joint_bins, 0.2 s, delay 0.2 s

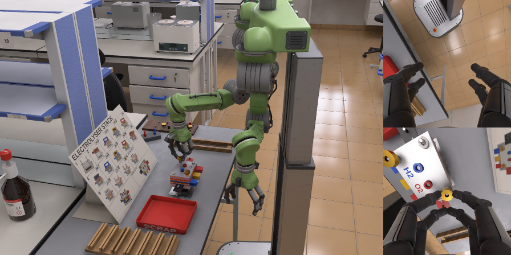R joints -37 -32 84 49 47 -132 118, 368 11 122, -4 -6 -100, 84 -55 0, 18, tips 18 -17 147, 18 17 146, -18 6 142, -18 -6 142. L joints 78 -61 50 121 55 -141 -57, 113 347 131, 0 0 -100, -83 56 0, 93, tips 18 54 147, 18 -54 147, -18 -55 146, -18 55 147. Torso joints 832. Base. Camera 180 1517 1076, 8 -88 -48, -100 -7 -4

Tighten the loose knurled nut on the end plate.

128 125 135 121 127 136 185 6 128 128 128 128 129 128 128 128 128 128 127 128 128 128 127 128 128 128 128 188 128 128 128 128 128 128 128 128 128 128 128 128 128 128 128 128
